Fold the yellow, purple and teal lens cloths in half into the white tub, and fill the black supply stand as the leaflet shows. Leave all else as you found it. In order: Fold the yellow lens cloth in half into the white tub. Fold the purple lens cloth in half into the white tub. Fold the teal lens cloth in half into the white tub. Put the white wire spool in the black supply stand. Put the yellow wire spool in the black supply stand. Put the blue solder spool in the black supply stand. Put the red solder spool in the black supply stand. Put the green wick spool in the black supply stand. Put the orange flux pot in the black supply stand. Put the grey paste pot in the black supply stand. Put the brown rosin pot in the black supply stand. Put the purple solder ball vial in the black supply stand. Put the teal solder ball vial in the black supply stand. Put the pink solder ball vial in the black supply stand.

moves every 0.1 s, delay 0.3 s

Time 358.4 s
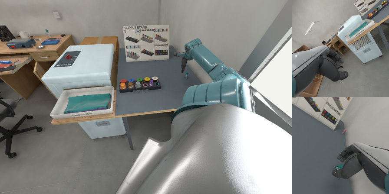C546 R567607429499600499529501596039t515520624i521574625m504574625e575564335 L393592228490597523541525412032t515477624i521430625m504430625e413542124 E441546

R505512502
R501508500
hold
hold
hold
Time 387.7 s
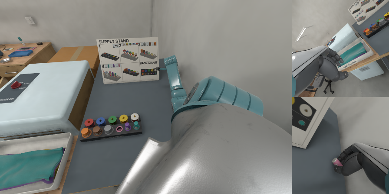C546 R547625419515599494545498589015t515532624i521562625m504563625e537596330 L393592228490597522541525412032t515477624i521430625m504430625e413542124 E441546

R494496496
R492496494
R490497493
R488498493
R488500493
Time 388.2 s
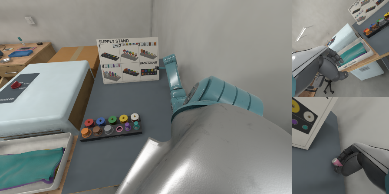C546 R544622417515599494545498589016t515532624i521562625m504563624e536596329 L393592228490597522541525412032t515477624i521430625m504430625e413542124 E441546

R490500493
R491500494
R492500495
R494500497500500501500
R496500498
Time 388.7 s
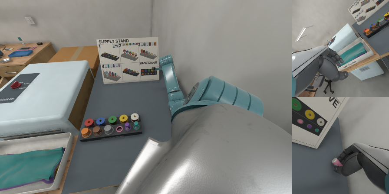C546 R538622413515599494545498589016t515532624i521562625m504563624e533599327 L393592228490597522541525412032t515477624i521430625m504430625e413542124 E441546

hold
hold
Ri500495499m500497499
hold
hold
B499505500
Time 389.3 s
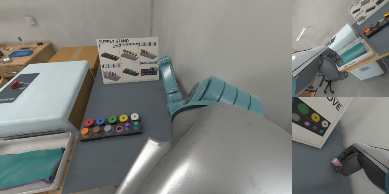C546 R537622413515599494545499589016t515532624i521562625m504563624e532599326 L393592228490597522541525412032t515477624i521430625m504430625e413542124 E441546

B497515500
R499499498 B495526500
B494536500
B492544501
B490551501
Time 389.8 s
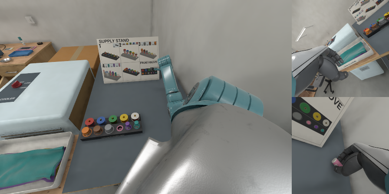C546 R537623412514599494545499589016t515532624i521562625m504563624e531599324 L393592228490597522541525412032t515477624i521430625m504430625e412542121 E441546

B489556500
B489561500
B489564501
B488564501
B488563500
